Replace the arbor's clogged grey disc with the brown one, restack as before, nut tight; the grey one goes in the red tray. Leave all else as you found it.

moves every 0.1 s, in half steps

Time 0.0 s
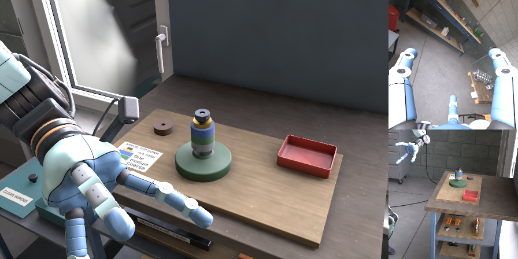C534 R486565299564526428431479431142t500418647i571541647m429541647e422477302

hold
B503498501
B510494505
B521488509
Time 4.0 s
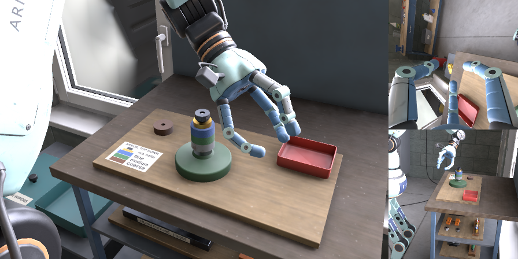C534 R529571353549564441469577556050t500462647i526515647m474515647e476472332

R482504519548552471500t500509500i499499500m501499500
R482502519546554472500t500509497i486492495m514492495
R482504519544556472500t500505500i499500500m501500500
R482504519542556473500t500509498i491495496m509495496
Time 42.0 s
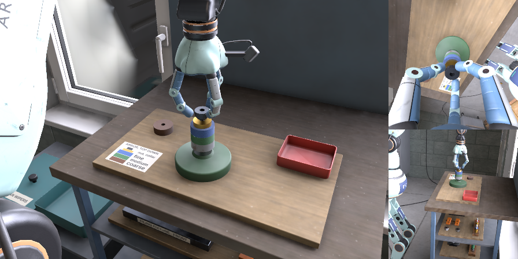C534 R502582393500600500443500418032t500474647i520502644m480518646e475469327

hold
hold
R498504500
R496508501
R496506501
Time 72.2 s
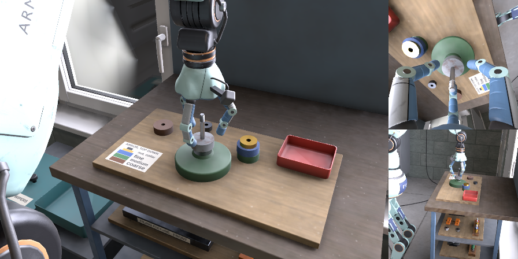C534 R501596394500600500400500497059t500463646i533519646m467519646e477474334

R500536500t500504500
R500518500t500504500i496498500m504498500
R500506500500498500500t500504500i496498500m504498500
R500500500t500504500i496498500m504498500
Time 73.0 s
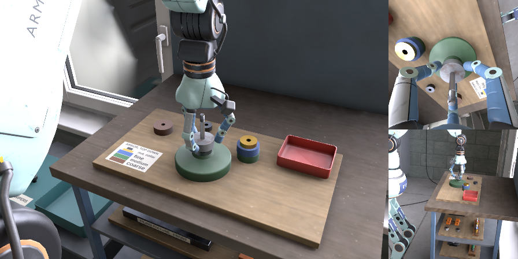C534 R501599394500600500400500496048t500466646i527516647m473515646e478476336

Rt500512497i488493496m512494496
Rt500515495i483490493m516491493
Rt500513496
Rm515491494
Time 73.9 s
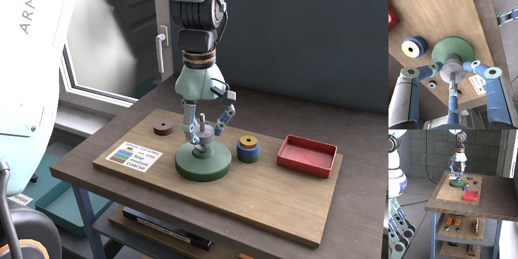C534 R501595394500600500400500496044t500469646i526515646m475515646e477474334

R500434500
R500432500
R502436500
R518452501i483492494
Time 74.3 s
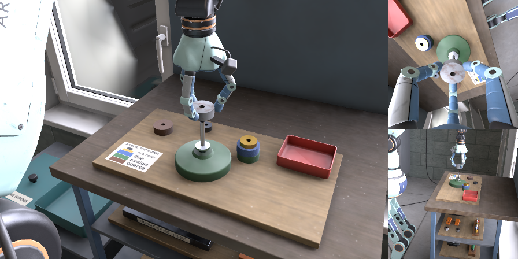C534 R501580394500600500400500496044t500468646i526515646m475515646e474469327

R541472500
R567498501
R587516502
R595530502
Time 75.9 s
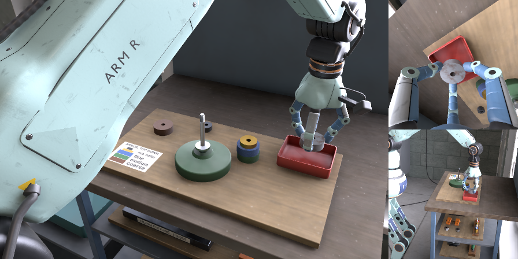C534 R560601395500600500400500496044t500469646i525515646m474515646e507496341

hold
R499516508
R500530512
R500536510
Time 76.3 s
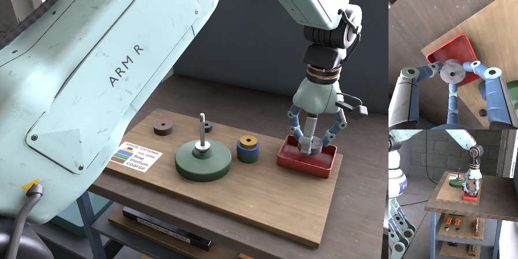C534 R560606397500600500400500496044t500469646i525515646m474515646e508498342

R499532504
R498526500
R500518498t500510497i488493495m512494496
R500510498t500503499i496498499m504498499
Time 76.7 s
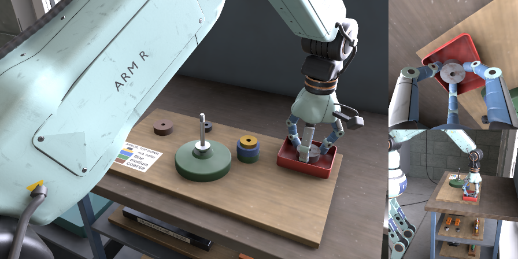C534 R559611397500600500400500496044t500469646i526515646m474515646e509501343

R500504500t500499500i501501500m499500500
Rt500497500i503502500m497501500
Rt500497500
hold
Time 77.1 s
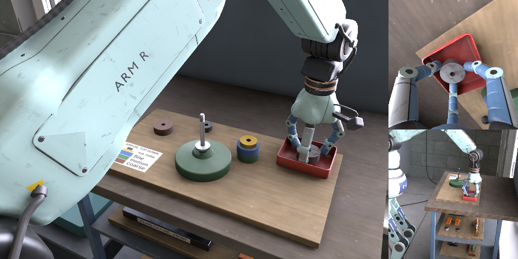C534 R559611397500600500400500496049t500465646i527516646m473516646e509502344

Rt500500499
R500498500t500501500m498501500
R500480500i503501500m497501500
R498458500t500496500i507503500m494503500
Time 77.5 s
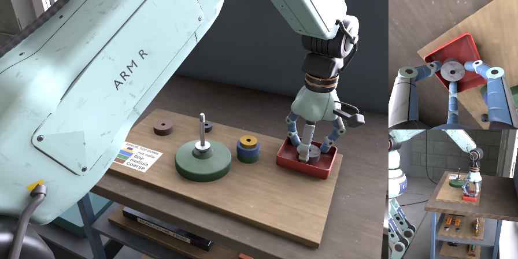C534 R559608397500600500400500496052t500466646i529517646m471517646e509501343

R485432505507502495500t500495500
R467416512516502491500
R441418519525500484500
R422428526532498484500
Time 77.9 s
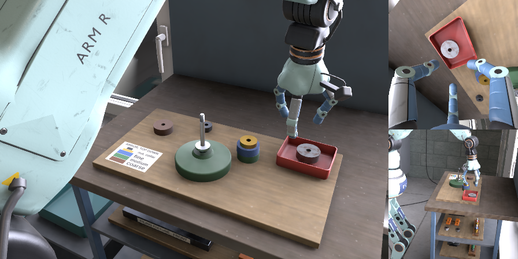C534 R550592400509599515400509497062t500461646i534520646m467519646e499486337

R411440530534500484500m499501501
R407452531536500484500
R404462533536498484500
R402470534533498486500
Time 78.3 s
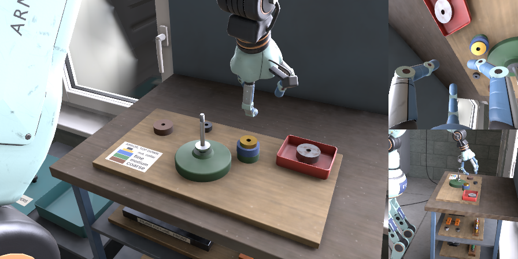C534 R530581408520589540402522501063t500461646i534520646m466520647e483471327

R406478535529500489500
R412484534522500494500
R408492535510498500500
R401498540495498507500
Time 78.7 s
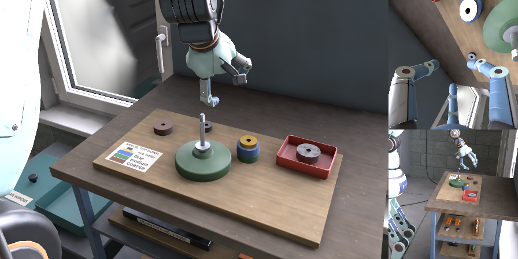C534 R510578415523583550403525503063t500461646i534520646m466520647e474467324

R398508544481498513500
R400520542472500517500
R405536541468500518500
R411552538466500518500
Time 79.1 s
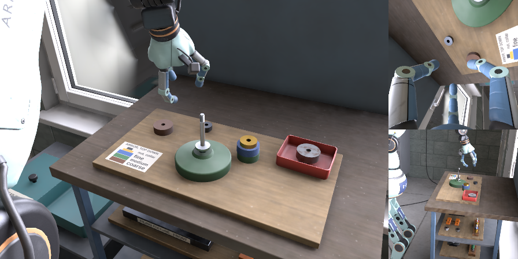C534 R488584423513594531401514499063t500461646i534520646m466520647e469471333

R429570531464500516500
R450584525464498516500
R468584516467498514500
R486564508473500511500
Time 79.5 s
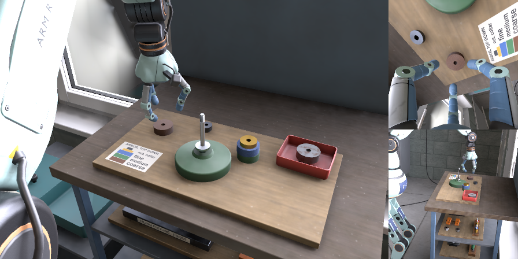C534 R478601427503600505400503496063t500461646i534520646m466520647e468486352

R495538503482500509500
R500516500
hold
hold
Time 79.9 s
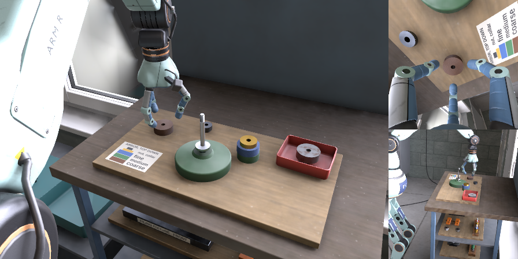C534 R477604427500600500400500496063t500461646i534520646m466520647e469492356

hold
R500518502
R500534502500502500500t500504501i496498501m505497500
R500536502
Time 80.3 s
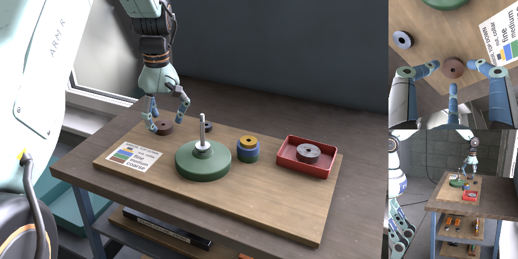C534 R477609427500600500400500496059t500463647i533519647m468519647e469494358

R500532500t500505500i496498500m505497500
R500518500t500506500i495497500m505497500
R500506500t500506500i495497500m505497500
Rt500505500i495497500m505497500
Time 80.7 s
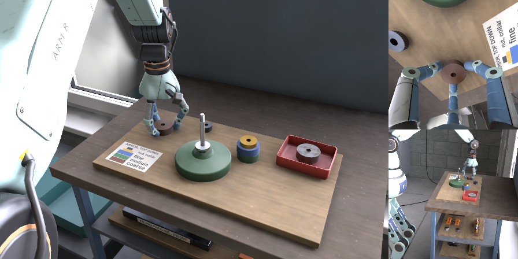C534 R477612427500600500400500497047t500469647i528516647m473516647e470496359

Rt500502499i499499499m502499499
Rt500506498i493496497m508495497
Rt500511496i487492495m514492494
R500496500t500514495i482490493m517489493
R503476496t500514495
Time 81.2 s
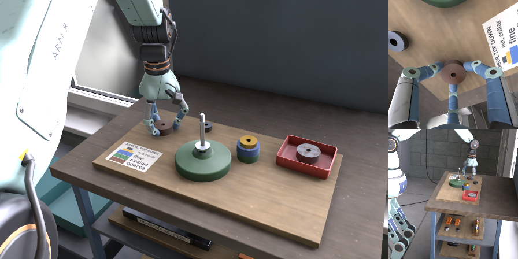C534 R477612427500600500400500497045t500470646i527515646m474515646e470496359

R508454489m516490493
R519432473
R531420455i484491493
R542418441
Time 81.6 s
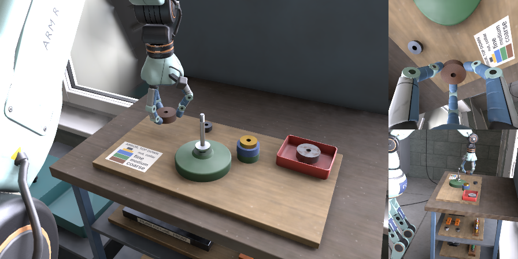C534 R481599422500600500400500497044t500470646i527515646m474515646e471486351

R547424434
R550432430498498500500
R551438426
R553446425
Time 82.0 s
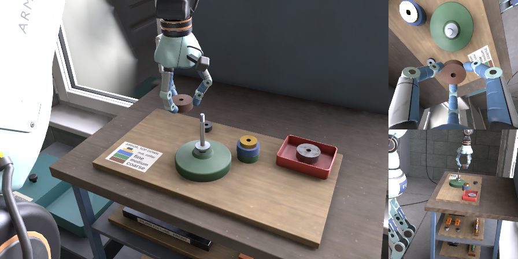C534 R492583407500600501400500496044t500470646i526515646m474515646e473474336

R552456429
R539478444
R525500466
R513506484
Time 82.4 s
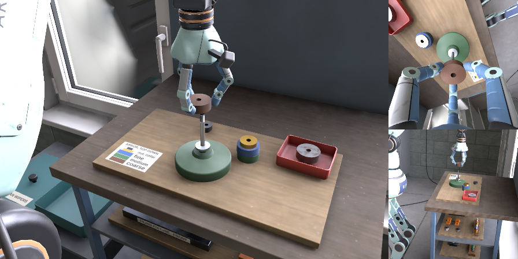C534 R501578394500600500400500496044t500470646i526515646m474515646e474469326

hold
hold
hold
R500504500
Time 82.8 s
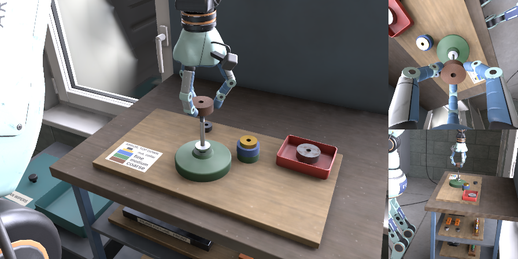C534 R501578394500600500400500496044t500470646i526515646m474515646e474469326

R502508500
R502510500
R502510500
R500512500
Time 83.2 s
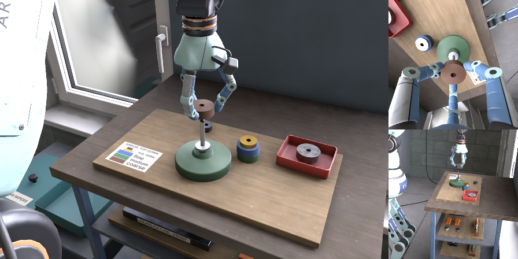C534 R502581394500600500400500496044t500470646i526515646m474515646e475469327

R500512500
R500508500
hold
hold
Ri485490494
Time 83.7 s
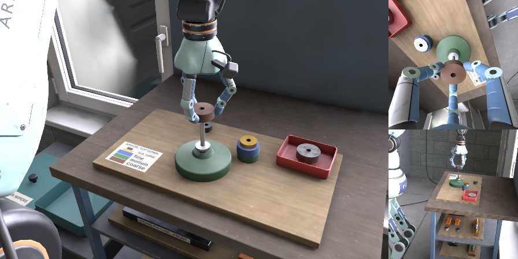C534 R502582394500600500400500496044t500470646i526515646m474515646e475470328

R500504500
R500524500
R500546500
R500564500
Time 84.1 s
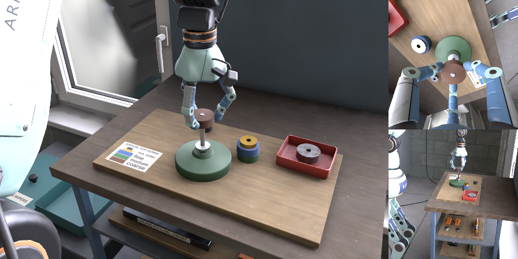C534 R502587394500600500400500496044t500470646i527515646m474515646e476471330

R500568500
R500556500
R500538500t500510497i488493496m512493496
R500520500500502498500t500504499i496498499m504497499
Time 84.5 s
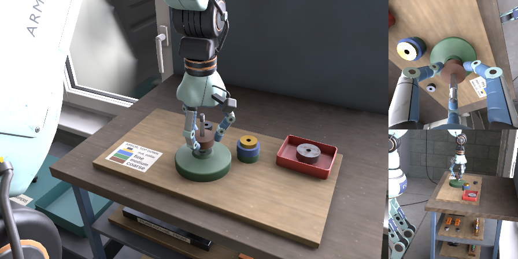C534 R502599394500600500400500496045t500470646i527515646m474515646e479476336

Rt500499500i501500500m499500500
Rt500497500i502501500m497501500
R500500500t500495500i504502500m496502500
Rt500492500i507504500m492504500
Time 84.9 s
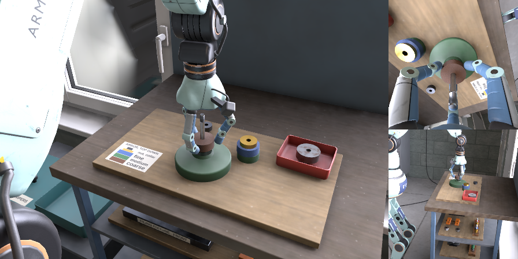C534 R502600394501600500400501497051t500466647i530516646m472516647e479476337

Rt500494500i505503500m494503500
R500498500
R500482500
R500460500
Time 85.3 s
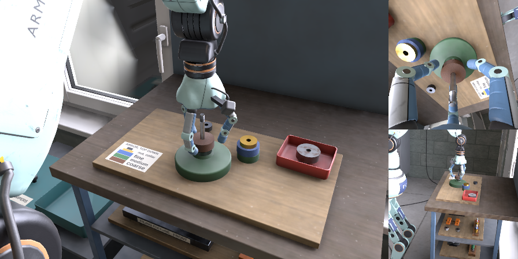C534 R502599394501600500400501497063t500460647i534519647m466519647e478476336

R500442500
R500432500
R500432500
R500440500
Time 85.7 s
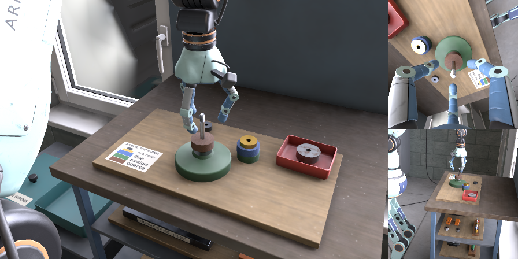C534 R502586394501600500400501497063t500460647i534519647m466520647e475470329

R514464503
R533494506
R557524513
R575544514
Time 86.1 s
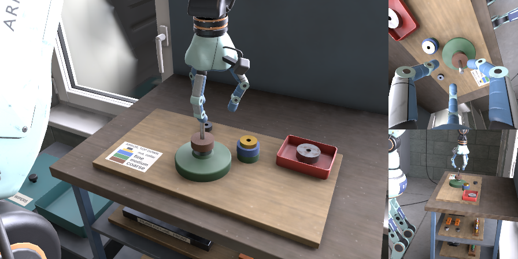C534 R509582395500600500400500497063t500460647i534519647m466520647e478472330

R581556515
R577560515
R559554511
R537542507
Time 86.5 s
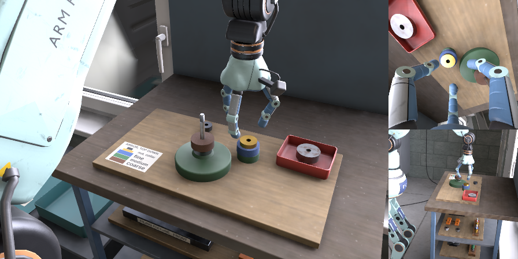C534 R524594399500600499400500496063t500460647i534519647m466519647e488481338

R518524503
hold
hold
R500516500
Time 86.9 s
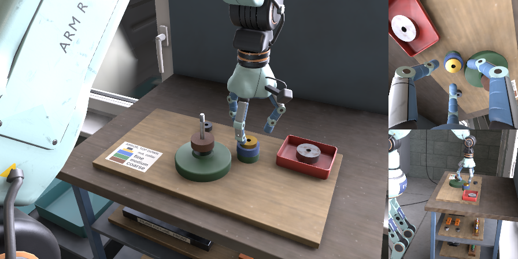C534 R527597399500600500400500497063t500460647i534519647m466519647e490483340

R500536500
R500552500
R500558500t500505500i496498500m504498500
R500550500
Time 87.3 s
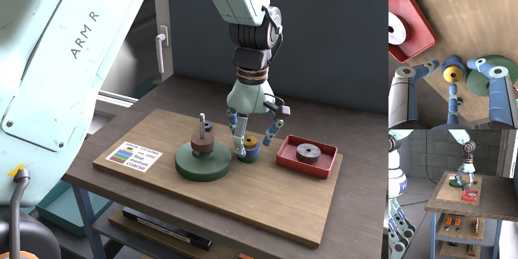C534 R527607399500600500400500497061t500461647i534519647m466519647e492488344

R500538500t500505500i496498500m504498500
R500518500t500505500i496498500m504498500
R500506500500498500500t500505500i496498500m504498500
Rt500501500i496498500m504498500
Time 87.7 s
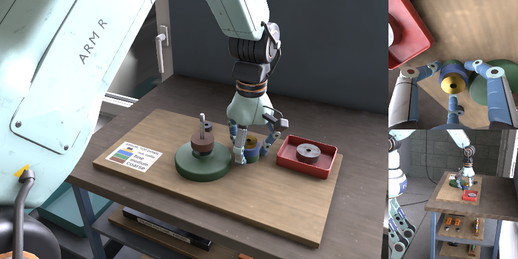C534 R527613399500600500400500496049t500468647i529516646m471516647e493490346

Rt500499500i496498500m504498500
Ri500501500m504498500
Rt500505499i496498499m504498499
R500496500t500510497i489494496m510494496
R500480500t500514495i483490493m516491493
